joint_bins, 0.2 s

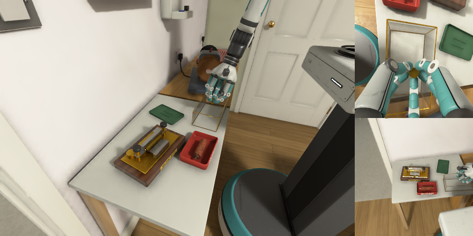R joints 21 32 134 78 24 -38, 458 -45 93, 26 32 -91, 55 -82 -13, 19, tips 0 -17 147, 16 -5 148, 9 13 147, -11 15 147, -18 -6 147. Torso joints 720. Camera 447 606 443, 20 -78 -59, -96 -27 2

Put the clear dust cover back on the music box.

128 128 128 129 128 127 3 128 133 125 120 131 125 125 124 124 132 122 124 136 130 123 128
